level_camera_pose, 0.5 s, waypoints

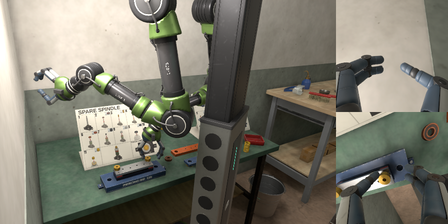R -55 623 994, 0 100 0, 97 0 25, 55, tips 0 -37 146, 12 35 147, -12 35 147. L -482 254 872, -97 -4 24, -4 100 1, 32, tips 0 25 129, 12 -24 131, -12 -24 131. Base. Camera 1489, 2 37 93, 100 -4 0
R486656499500600500597500525055t500500500i500500500m500500500 L380563468403496524496600501032t500500500i500500500m500500500 B500500500

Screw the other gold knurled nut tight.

R494656500500600499597501525048t500502499i500500501 L380563468403496524496600501031 B499500500
